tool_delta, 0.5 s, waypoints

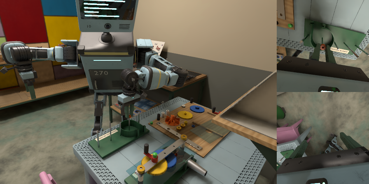R -560 377 823, 0 100 -1, -65 1 76, 110. L -37 466 769, -1 100 -1, -73 -1 -68, 18. Base. Camera 1308, 1 40 92, 100 -2 0

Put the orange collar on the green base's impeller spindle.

R500500500 L499499514500499500493 B500500500
